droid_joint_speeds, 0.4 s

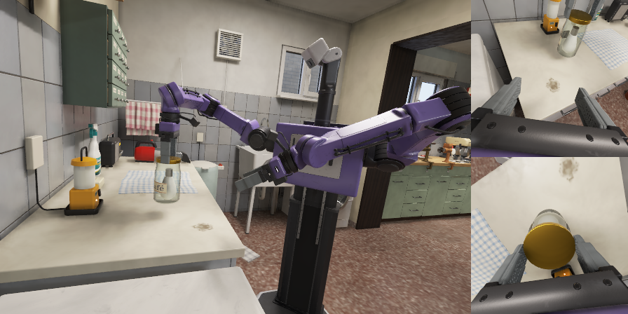R joints 170 65 16 101 -30 -109 113, 450 -438 208, 0 -1 -100, 87 48 0, 81. L joints 126 20 58 110 142 8 -30, 457 -139 188, 18 -83 -53, -98 -21 -1, 94. Torso joints 707. Camera 1074 127 373, -88 -43 -17, -45 89 9

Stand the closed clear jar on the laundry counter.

[-0.04, 0.55, 0.22, -0.13, -0.23, -0.50, 0.92, 0.26, 0.00, 0.00, 0.00, 0.00, 0.00, 0.00, 0.00, 0.00, 0.000]
